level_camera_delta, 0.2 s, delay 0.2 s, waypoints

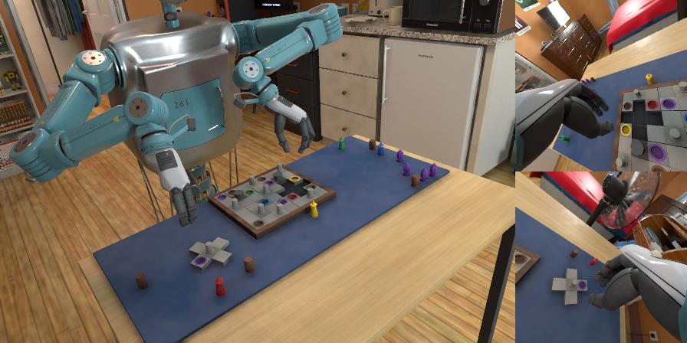R -197 447 673, 0 100 1, 38 1 -93, 25, tips 15 27 124, 24 66 125, 6 67 125. L 48 445 934, 2 100 -6, -96 4 27, 22, tips 15 -29 124, 24 -65 125, 6 -65 125. Base. Camera 1341, -5 48 88, 99 11 0

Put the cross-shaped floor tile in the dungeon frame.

R534530493500543500499t500500500i500500500m500500500 L568479548503559500500t500500500i501500500 B500499500
